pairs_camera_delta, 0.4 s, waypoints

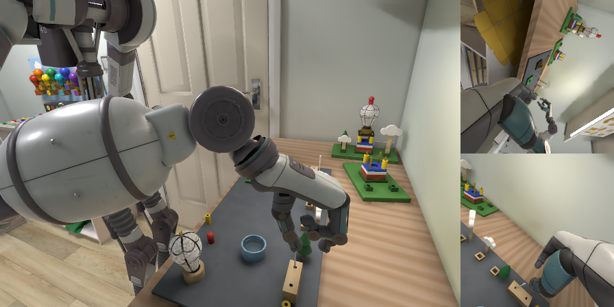R 132 146 394, 13 91 39, 97 -4 -24, 11, tips 21 35 153, 23 81 155, 9 54 93. L -77 -94 907, 6 -27 -96, -64 -75 17, 119, tips 21 14 152, 30 -130 154, 6 -130 154. Base. Camera 415, -7 -91 -40

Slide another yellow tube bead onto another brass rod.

R: position x=-45 y=+56 z=-29 rotation rx=+0.4 ry=+5.5 rz=+3.1 grip=-1 thumb thumb_x=+0 thumb_y=+0 thumb_z=+0 index index_x=+0 index_y=+0 index_z=+0 middle middle_x=+0 middle_y=+0 middle_z=+0 | L: position x=+0 y=+0 z=+0 rotation rx=-0.1 ry=+0.0 rz=+0.0 thumb thumb_x=+0 thumb_y=+0 thumb_z=+0 | base forward=+0 left=+0 turn_left=+0.0
